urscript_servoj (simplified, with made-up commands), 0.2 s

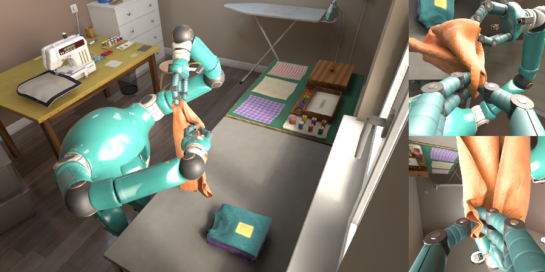R joints 137 59 -90 76 9 73 12, 463 35 457, -45 87 -22, -89 -46 1, 0, tips 0 -6 146, 12 4 148, -12 5 147. L joints 131 62 -26 100 -62 101 15, 368 61 527, 23 -63 -74, 16 -72 67, 0, tips 0 5 142, 12 -7 145, -12 -7 145. Torso joints 390. Base. Camera 905 -628 1066, -42 66 -62, 86 50 -5
right: servoj([2.3936, 1.0323, -1.5763, 1.3323, 0.1564, 1.2815, 0.2125])
right: rq_move(255)
right: set_thumb([0.000, -0.006, 0.146])
right: set_index([0.012, 0.004, 0.148])
right: set_middle([-0.012, 0.005, 0.147])
left: servoj([2.2903, 1.0756, -0.4517, 1.7412, -1.0801, 1.7562, 0.2637])
left: rq_move(255)
left: set_thumb([0.000, 0.005, 0.142])
left: set_index([0.012, -0.007, 0.145])
left: set_middle([-0.012, -0.007, 0.145])
set_torso([0.390])
set_base([0.000, 0.000, 0.0000])

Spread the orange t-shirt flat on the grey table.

right: servoj([2.4493, 1.0470, -1.5845, 1.3117, 0.1306, 1.2789, 0.2836])
right: set_thumb([0.000, 0.018, 0.132])
right: set_index([0.012, -0.017, 0.136])
right: set_middle([-0.012, -0.014, 0.137])
left: servoj([2.2813, 1.0916, -0.4385, 1.7585, -1.0654, 1.7585, 0.2694])
left: set_thumb([0.000, -0.010, 0.134])
left: set_index([0.012, 0.006, 0.139])
left: set_middle([-0.012, 0.005, 0.139])
set_base([0.000, 0.000, -0.0001])
